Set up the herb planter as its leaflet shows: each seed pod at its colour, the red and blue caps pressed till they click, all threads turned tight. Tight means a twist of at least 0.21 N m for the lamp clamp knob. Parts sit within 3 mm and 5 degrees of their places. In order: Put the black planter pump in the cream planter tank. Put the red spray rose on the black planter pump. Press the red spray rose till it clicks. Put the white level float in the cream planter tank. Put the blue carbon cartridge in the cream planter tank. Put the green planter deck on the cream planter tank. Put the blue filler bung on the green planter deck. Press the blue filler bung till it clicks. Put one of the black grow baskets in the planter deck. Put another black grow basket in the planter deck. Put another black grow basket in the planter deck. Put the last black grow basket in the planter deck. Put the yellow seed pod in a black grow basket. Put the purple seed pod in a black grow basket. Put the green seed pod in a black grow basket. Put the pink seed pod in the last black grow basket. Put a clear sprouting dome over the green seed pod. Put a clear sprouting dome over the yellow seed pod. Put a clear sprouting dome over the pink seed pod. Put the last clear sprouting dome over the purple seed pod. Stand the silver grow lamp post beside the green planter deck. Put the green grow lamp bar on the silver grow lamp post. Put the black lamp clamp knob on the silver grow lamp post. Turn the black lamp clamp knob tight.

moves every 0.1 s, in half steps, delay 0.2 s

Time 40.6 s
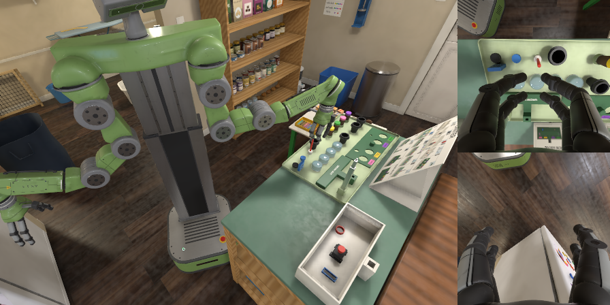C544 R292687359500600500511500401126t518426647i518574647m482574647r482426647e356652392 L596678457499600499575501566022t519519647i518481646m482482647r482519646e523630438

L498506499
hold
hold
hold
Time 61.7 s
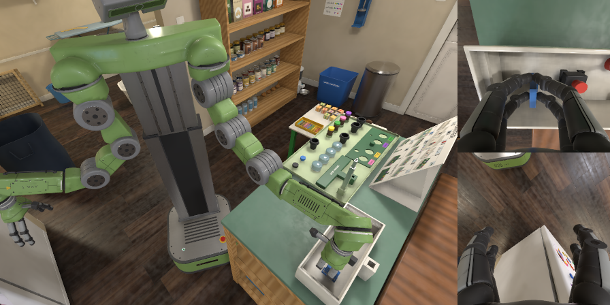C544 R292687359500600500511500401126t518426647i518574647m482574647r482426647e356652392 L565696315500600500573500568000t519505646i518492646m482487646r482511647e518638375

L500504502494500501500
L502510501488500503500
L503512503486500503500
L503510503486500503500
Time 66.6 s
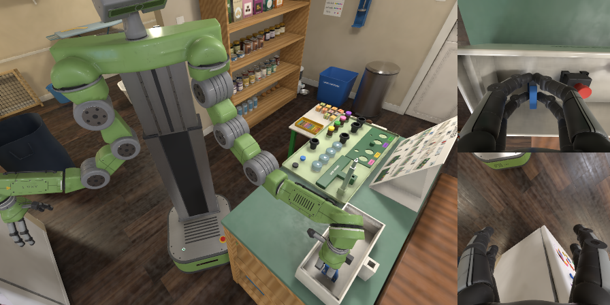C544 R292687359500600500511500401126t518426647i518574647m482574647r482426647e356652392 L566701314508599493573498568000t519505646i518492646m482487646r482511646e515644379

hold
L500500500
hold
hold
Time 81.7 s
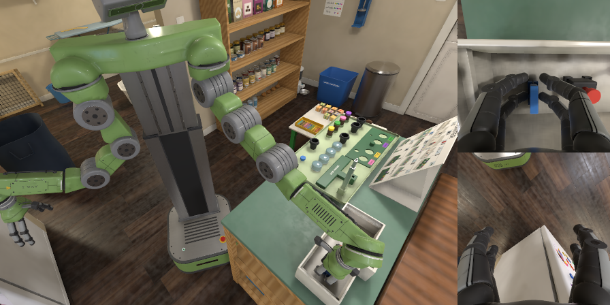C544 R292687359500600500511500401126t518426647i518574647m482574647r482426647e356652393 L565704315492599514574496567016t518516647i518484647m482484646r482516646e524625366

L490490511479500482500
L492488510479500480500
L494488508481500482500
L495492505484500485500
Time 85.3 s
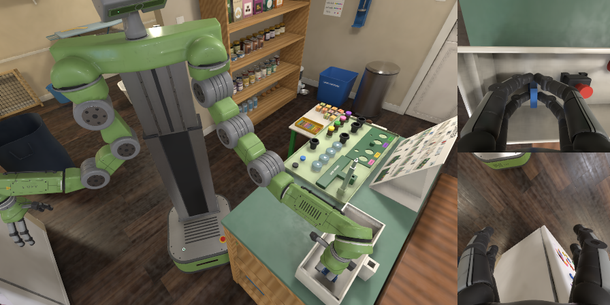C544 R292687359500600500511500401126t518426647i518574647m482574647r482426647e356652392 L565701315498600509574496567000t518506646i518493646m482488647r482512647e520635371

hold
hold
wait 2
L499500502t500499499i500502499m500504498r500496498
L499498502t500506500i500495500m500499499r500501499
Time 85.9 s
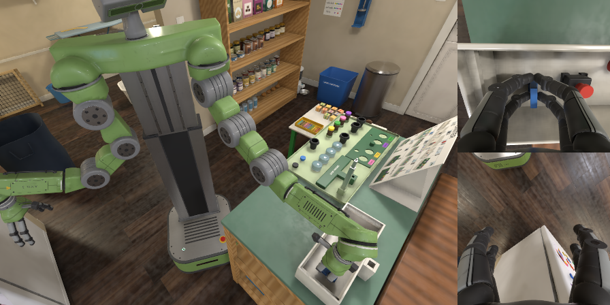C544 R292687359500600500511500401126t518426647i518574647m482574647r482426647e356652392 L565701315497600509574496567000t518506646i518493646m482488647r482512647e521634370

Lt500512501i500488501m500493500r500507500
Lt500513501i500487501m500491500r500508500
Lr500507500
Li500495500
hold
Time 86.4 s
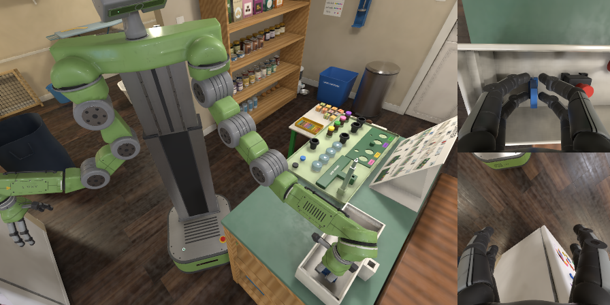C544 R292687359500600500511500401126t518426647i518574647m482574647r482426647e356652392 L565701315497599509574496567020t518519647i518482647m482481646r482519646e520634370

hold
hold
L500476502t500503500i500497500m500497500r500503500
L501454506
L507436521
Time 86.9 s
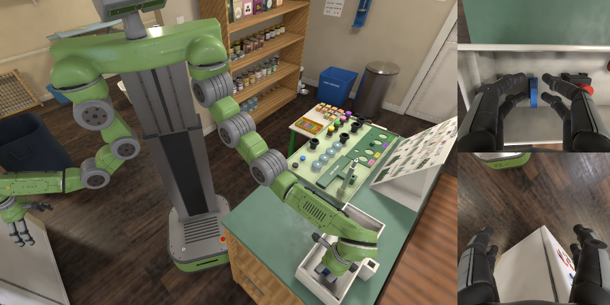C544 R292687359500600500511500401126t518426647i518574647m482574647r482426647e356652393 L565701315496599510574496567026t518521647i518479647m482479646r482521646e520634370

L518426541
L531426561498500500500
L540436573
L542448574500500500500
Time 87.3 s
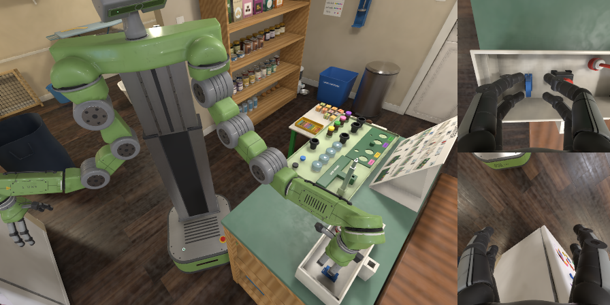C544 R292687359500600500511500401126t518426647i518574647m482574647r482426647e356652393 L568686320497600508574497567031t518523647i518476647m482476646r482524646e521634375

L539458569500500500500
L530468557
Re500502500 L522476540e507478519
Re500504500 L511488520502500500500e502482510
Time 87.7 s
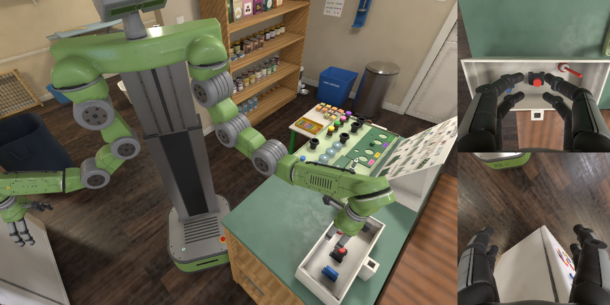C544 R292687359500600500511500401126t518426647i518574647m482574647r482426647e356652392 L576676335498600506574498567031t518523647i518476647m482476646r482524646e524632383

L502496508
hold
L500498502
hold
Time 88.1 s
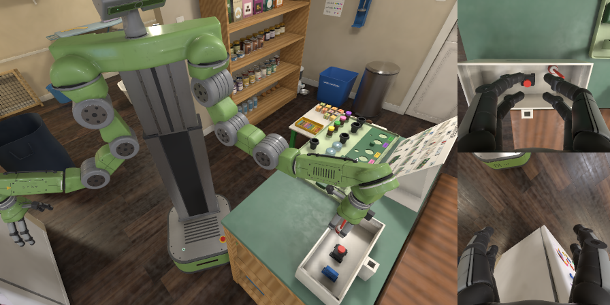C544 R292687359500600500511500401126t518426647i518574647m482574647r482426647e355652392 L578674338498600507574497567031t518523647i518476647m482476646r482524646e524630384

B497505500
B492514500
B486523500
B480532501
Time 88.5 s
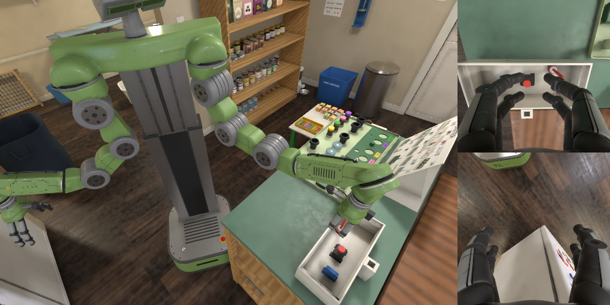C544 R293688360501600500511500401126t518426647i518574647m482574647r482426647e358652394 L579673339498600508574496567031t518523647i518476647m482476646r482524646e526630386

B475540501
B471547501
B469552501
B467555501
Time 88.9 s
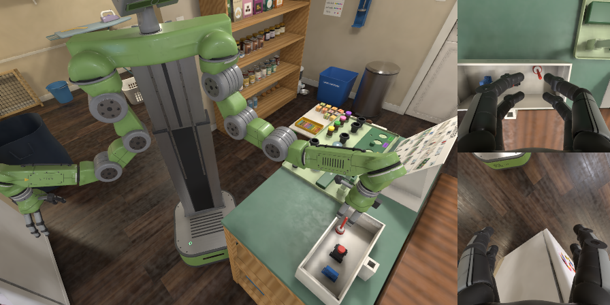C544 R306687372500600500511500401126t518426647i518574647m482574647r482426647e372652408 L592674352498600507574497567031t518523647i518476647m482476646r482524646e541630400

B466556501
B466556501
B467554501
B469551501
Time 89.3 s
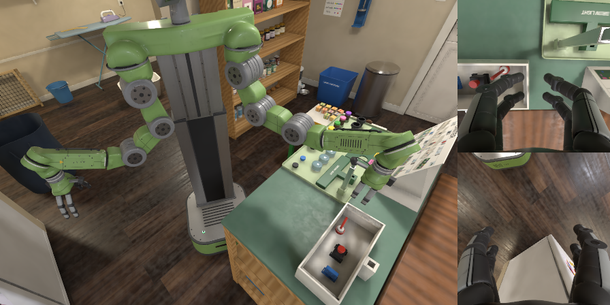C544 R327687391500600500511500401126t518426647i518574647m482574647r482426647e393652427 L613674372498600507574497567031t518523647i518476647m482476646r482524646e561629420

B472546501
B476539501
B481531501
B487522501
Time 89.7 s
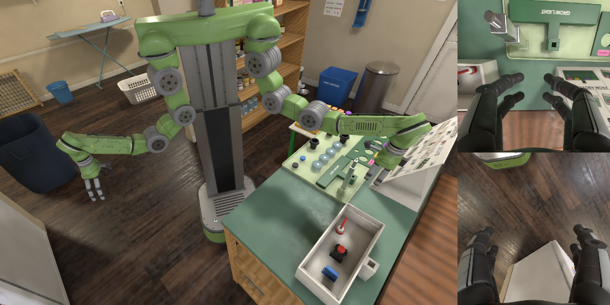C544 R346686408500600500512500401126t518426647i518574647m482574647r482426647e410652443 L632674390498600507574497568031t518523647i518476647m482476646r482524646e579629436

B492513500
hold
hold
hold
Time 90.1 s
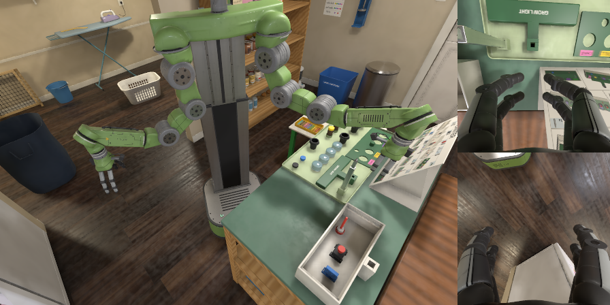C544 R353687415500600500512500401126t518426647i518574647m482574647r482426647e415652448 L639674397498600507574497568031t518523647i518476647m482476646r482524646e584629442

hold
hold
hold
hold
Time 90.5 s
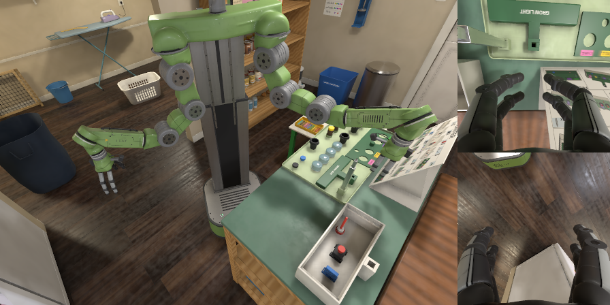C544 R352687414500600500512500401126t518426647i518574647m482574647r482426647e415652448 L638674396498600507574497568031t518523647i518476647m482476646r482524646e584629442

hold
hold
L505482511
L515468527
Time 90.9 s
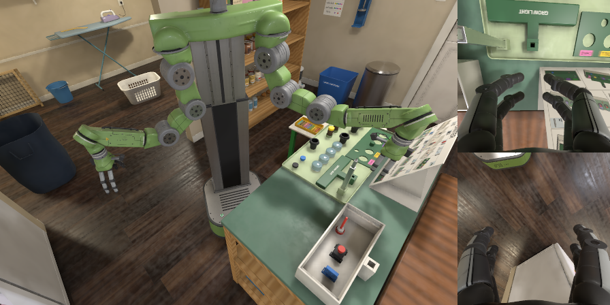C544 R353687414500600500512500401126t518426647i518574647m482574647r482426647e415652448 L639674397498600507574497568031t518523647i518476647m482476646r482524646e584629442

L529476555498500500500
L543496578498500499500
L552514588498500499500
L555524592498500500500
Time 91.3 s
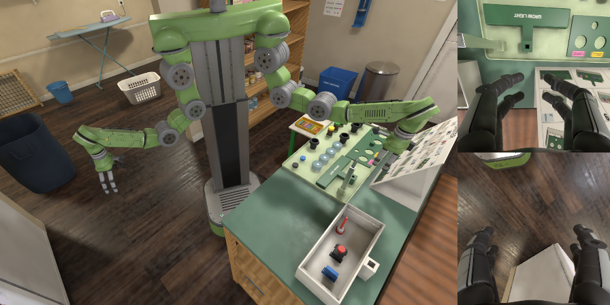C544 R352687414500600500512500401126t518426647i518574647m482574647r482426647e415652448 L643670405498600506574497568031t518523647i518476647m482476646r482524646e586628447

L555528592498500500500
L555530592498502499500
L553530592
L553528592498500499500
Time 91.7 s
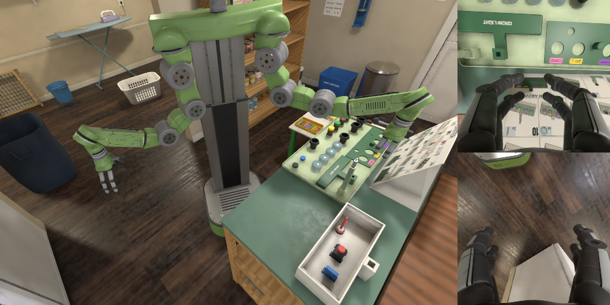C544 R353687414500600500512500401126t518426647i518574647m482574647r482426647e415652448 L655675424498600504574499568031t518523647i518476647m482476647r482524646e591632457

L552526590
L554528590497500497500
L552532590
L550536589497500497500
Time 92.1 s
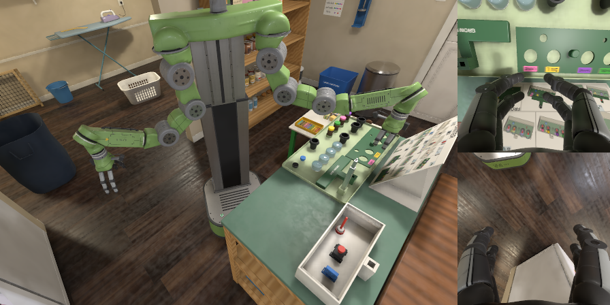C544 R353687414500600500512500401126t518426647i518574647m482574647r482426647e415652448 L667681444498600502574500567031t518523647i518476647m482476647r482524646e597634466

L542546574
Re500502500 L534554558e519486526
L518550533500500498500
L505538511
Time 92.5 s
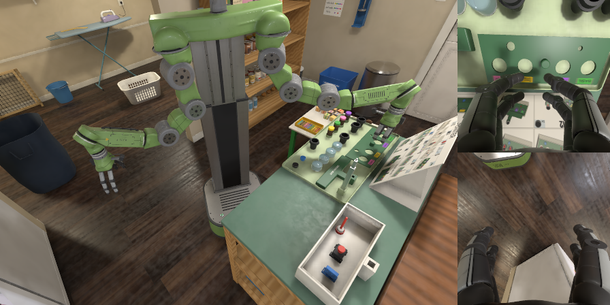C544 R353687414500600500512500401126t518426647i518574647m482574647r482426647e415652448 L677691461499600501574500567031t518524647i518476647m482476646r482524646e603632473

L499522502
hold
L498500500500500498500
hold
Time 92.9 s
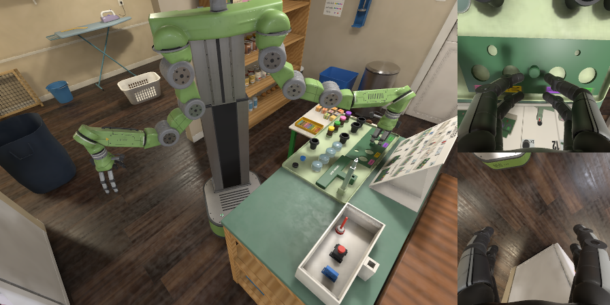C544 R353687414500600500512500401126t518426647i518574647m482574647r482426647e415652448 L679698464500600500574500567031t518524647i518476647m482476646r482524646e603633474

hold
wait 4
L498496500
hold
L498498500
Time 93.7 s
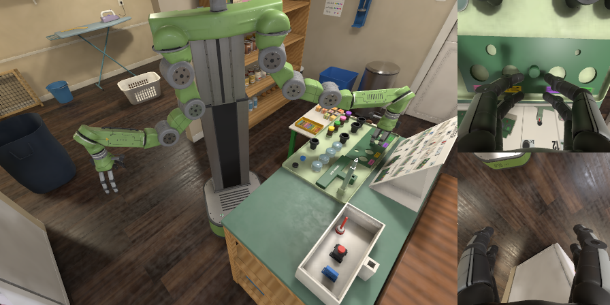C544 R353687414500600500512500401126t518426647i518574647m482574647r482426647e415652448 L679698464500600500574500567031t518524647i518476647m482476646r482524646e603633474

hold
hold
L499506502
L499514502
L500522502
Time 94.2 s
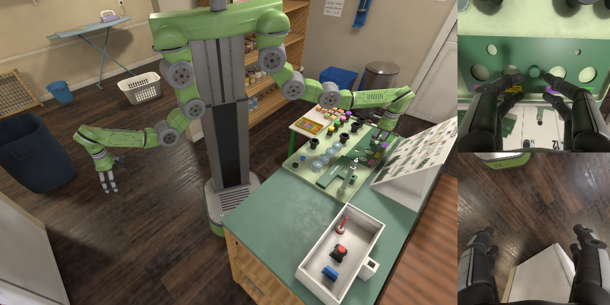C544 R353687414500600500512500401126t518426647i518574647m482574647r482426647e415652448 L679699464500600500574500567031t518524647i518476647m482476646r482524646e603633474

L500526502
L498526500
L498520500
hold
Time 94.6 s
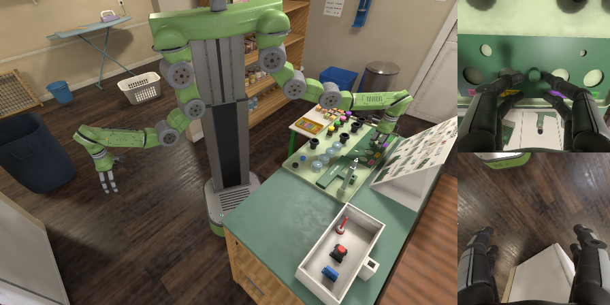C544 R353687414500600500512500401126t518426647i518574647m482574647r482426647e415652448 L679704464500600500574500567031t518524647i518476647m482476646r482524646e603634474

L499500502
hold
hold
hold
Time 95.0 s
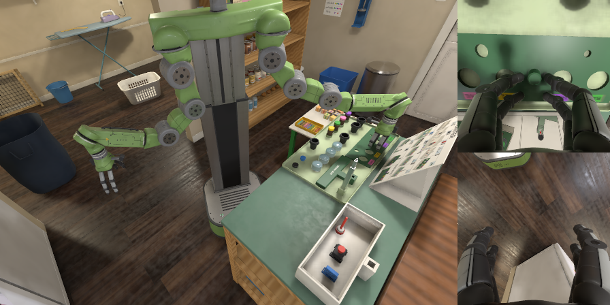C544 R353687414500600500512500401126t518426647i518574647m482574647r482426647e415652448 L679706464500600500574500567031t518524647i518476647m482476646r482524646e603634474

Lt500494500i500506500m500505500r500495500
Lt500488500i500511500m500511500r500489500
Lt500492500i500511500m500512500r500489500
Lt500499499i500505500m500505500r500495500
Lt500498499i500503499m500502500r500498500
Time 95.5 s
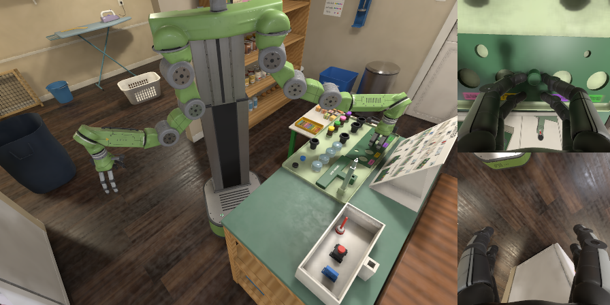C544 R353687414500600500512500401126t518426647i518574647m482574647r482426647e415652448 L679706464500600500574500567018t518517648i518483648m482486647r482515647e603634474

L498500500t500483493i500520491m500516492r500484492
Lt500471486i500535480m500532481r500468481
Lt500463478i500546467m500540470r500460471
Lt500465479i500545469m500533476r500468477
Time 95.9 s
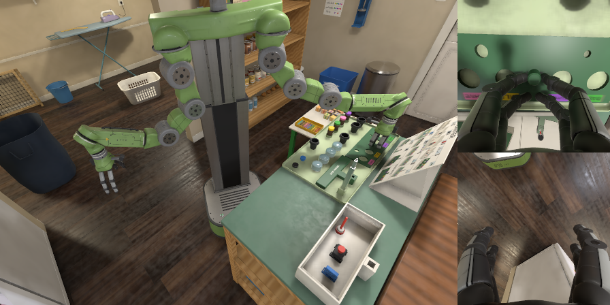C544 R353687414500600500512500401126t518426647i518574647m482574647r482426647e415652448 L679706464500600500574500567015t518515647i518484647m482495642r482505642e603634474

Lt500467481i500544470m500531478r500469479
Lt500470483i500541474m500528481r500473482
Lt500476488i500533482m500520488r500480489
Lt500482492i500525488m500512494r500488494
L498486499t500485494i500522491m500509496r500492496
L497466497
L495440487t500483493i500524489m500511494r500489495
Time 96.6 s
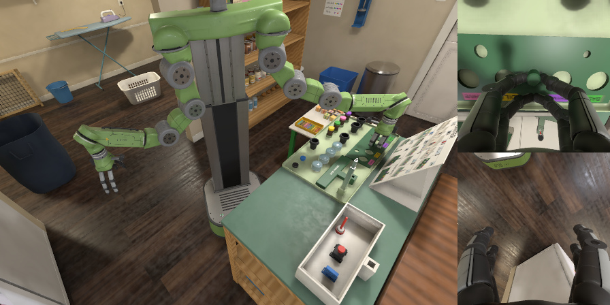C544 R353687414500600500512500401126t518426647i518574647m482574647r482426647e415652448 L679705464500600500574500567016t518515647i518484647m482495643r482506643e603634474

L489422470m500511495
L482416451t500480492i500527487m500514493r500485493
L477418436t500478489i500531484m500518490r500482490
L475422428500498502500t500476488i500534482m500521488r500480488
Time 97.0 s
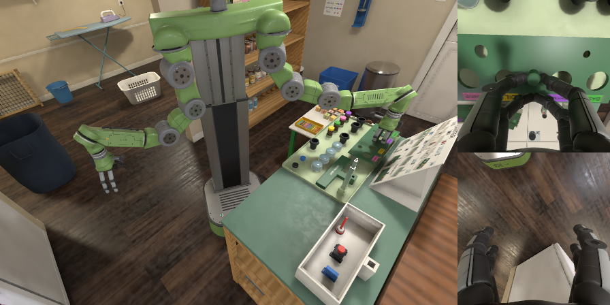C544 R353687414500600500512500401126t518426647i518574647m482574647r482426647e415652448 L677691457501600500574499567016t518515647i518483647m482495643r482506643e601632471

L476424424t500474487i500536480m500523486r500478487
L476428424t500473486i500538478m500524485r500476485
L473428422t500474486i500537478
L471426422t500475487i500536480m500523486r500478487
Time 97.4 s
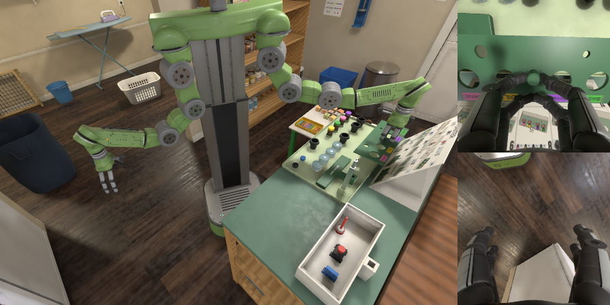C544 R353687414500600500512500401126t518426647i518574647m482574647r482426647e415652448 L672673439500600500573499568015t518515647i518484647m482495643r482505642e600627464

L469428423
L468430423
L463434422500498500500i500535480m500522486
L459436421
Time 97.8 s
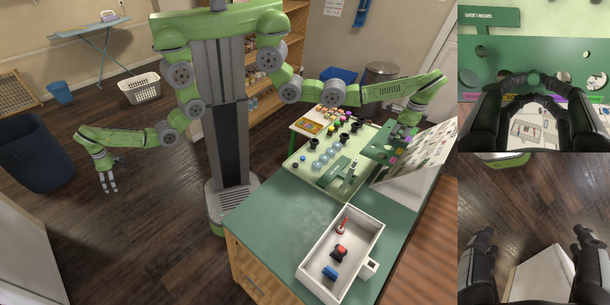C544 R353687414500600500512500401126t518426647i518574647m482574647r482426647e415652448 L666660424500600500574500568015t518515647i518483647m482495643r482505643e599618455

L453442423
L448448428
L443460433
L446470447
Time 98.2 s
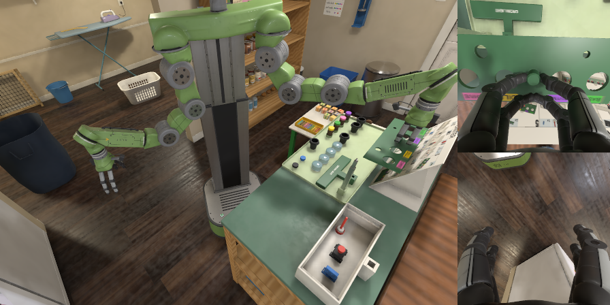C544 R353687414500600500512500401126t518426647i518574647m482574647r482426647e415652448 L655647405501600500573499569015t518515647i518483647m482495643r482505643e595611446

L456482463
L473492480
L488496495
hold
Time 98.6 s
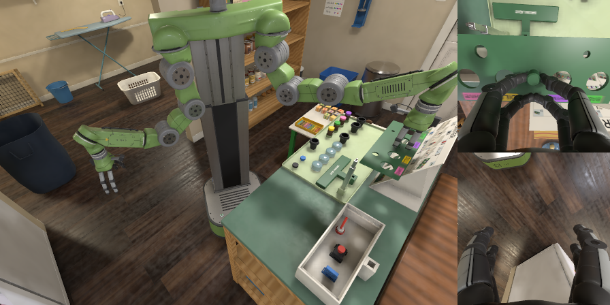C544 R352687414500600500512500401126t518426647i518574647m482574647r482426647e415652448 L648645397501600500573499568015t518515647i518483647m482495643r482505643e590608442

hold
hold
hold
hold
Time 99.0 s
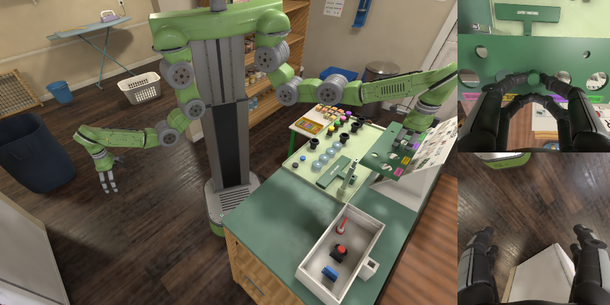C544 R353687414500600500512500401126t518426647i518574647m482574647r482426647e415652448 L647645397500600500573499568015t518515647i518483647m482495643r482505643e590608442

B503495500
B509485500
L496496499500498500500 B516474500
B521465500
B526457500
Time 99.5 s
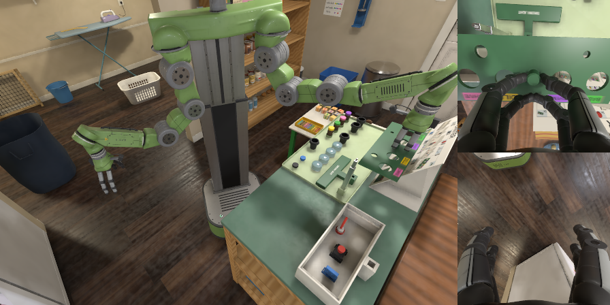C544 R350686412500600499512499401126t518426647i518574647m482574647r482426647e410652443 L645645395500600500573500569015t518515647i518483647m482495643r482505643e585608437

B529450500
B532446500
B533445500
B533446500
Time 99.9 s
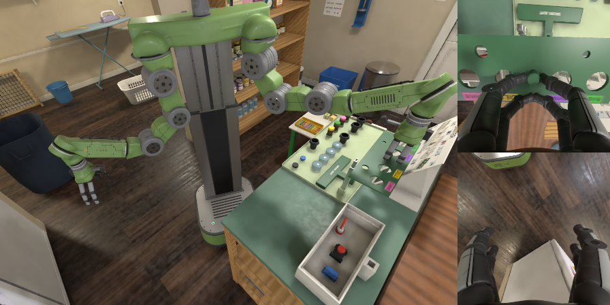C544 R330687393500600500512500401126t518426647i518574647m482574647r482426647e393652427 L625645376500600500572500569015t518515647i518483647m482495643r482505643e567608420

B531448500
B529452500
B525459500
B520467500
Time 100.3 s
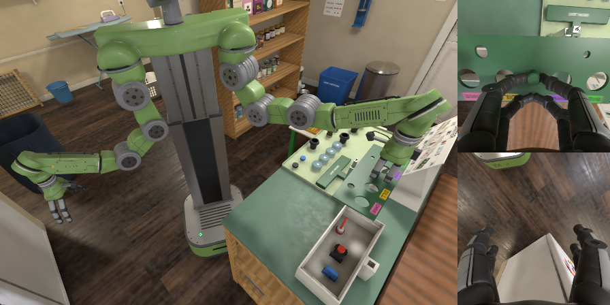C544 R310687374500600500512500401126t518426647i518574647m482574647r482426647e374652409 L605645357500600500572499569015t518515647i518483647m482495643r482505643e548608402

L503498505 B514476500
B507487500
hold
hold
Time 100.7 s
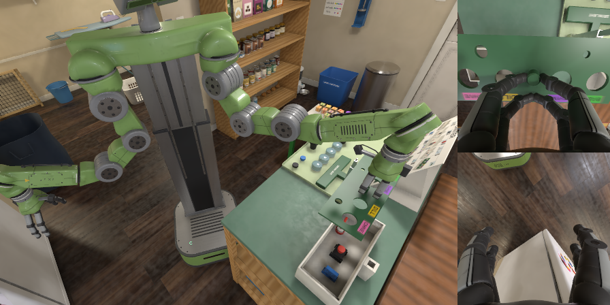C544 R301688365501600500512500401126t518426647i518574647m482574647r482426647e364652400 L595644348501600501572499569015t518515647i518483647m482495643r482505643e539608394

hold
hold
hold
hold
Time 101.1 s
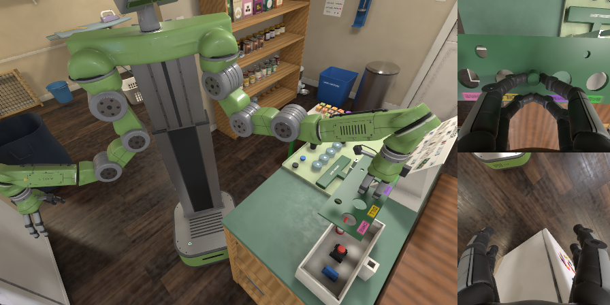C544 R302686367500600500512500401126t518426647i518574647m482574647r482426647e364652400 L597645350500600500572500569015t518515647i518483647m482495643r482505643e539608394

hold
Lt500476488i500536479m500522487
hold
hold
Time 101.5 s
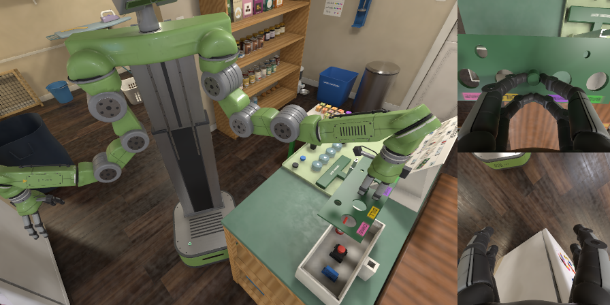C544 R301687366500600500512500401126t518426647i518574647m482574647r482426647e364652400 L596644349500600500572500569015t518515647i518483647m482495643r482505643e539608394

L490504486
L480514466e492504481
L472538449e488512474
L467560438e486530468
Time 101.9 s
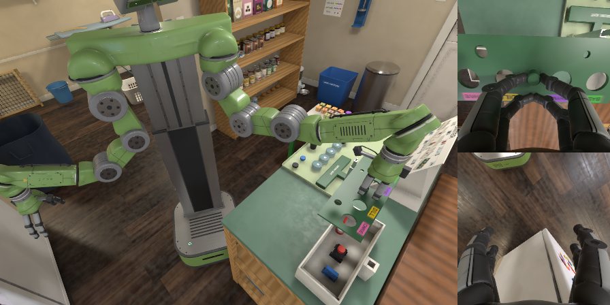C544 R302687366500600500512500401126t518426647i518574647m482574647r482426647e364652400 L595646346500600500572500569015t518515647i518484647m482495643r482505643e538609392

L466574434
L468578436498502500500
L473580447
L478580460
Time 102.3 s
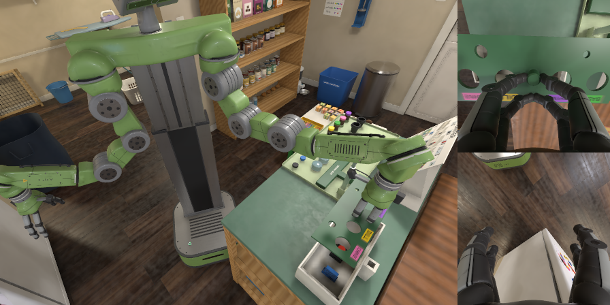C544 R301687366500600500512500401126t518426647i518574647m482574647r482426647e364652400 L589659333500600501572499569015t518515647i518484647m482495643r482505643e535617385

L487564478
L494542493
L496520501
L499504502
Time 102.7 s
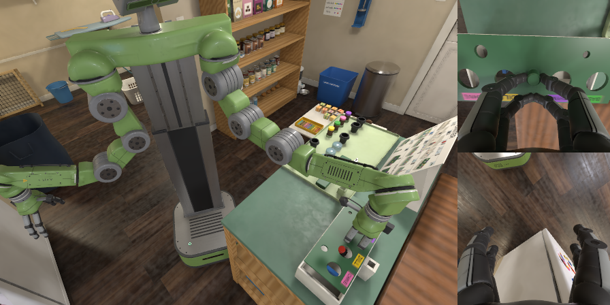C544 R301687366500600500512500401126t518426647i518574647m482574647r482426647e364652400 L585675325499600501573500568015t518515647i518484647m482495643r482505643e534624382

hold
hold
L499498502
hold
hold
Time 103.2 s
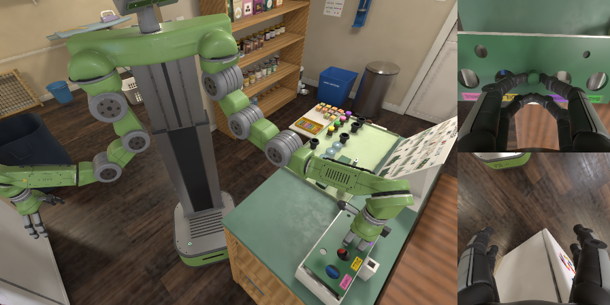C544 R301687366500600500512500401126t518426647i518574647m482574647r482426647e364652400 L585677325500600500573500568015t518515647i518484647m482495643r482505643e534625382

hold
L499504504
L499512504
L499520504
